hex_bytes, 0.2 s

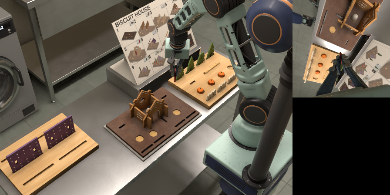R 126 1024 1202, 2 98 21, -100 0 8, 7. Base. Camera 1196, 0 70 71, 100 0 0

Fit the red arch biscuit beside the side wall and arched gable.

9078877787A7804647F11800800800
